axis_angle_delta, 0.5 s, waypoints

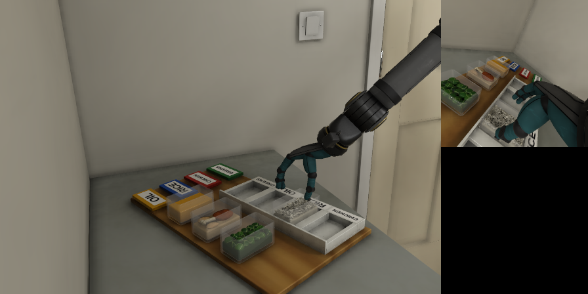R 536 -178 95, 33 9 -94, 28 -96 0, 61, tips 12 3 105, 17 76 105, 3 76 105. Base. Camera 967 452 467, -37 -87 -34, -91 41 -5

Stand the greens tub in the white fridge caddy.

position: 12.9 3.7 0.7; rotation: 0.99 0.11 -0.08 0.5; gripper: 7.0; thumb: 0.0 -0.5 0.0; index: 0.0 0.4 0.0; middle: 0.0 0.5 0.0
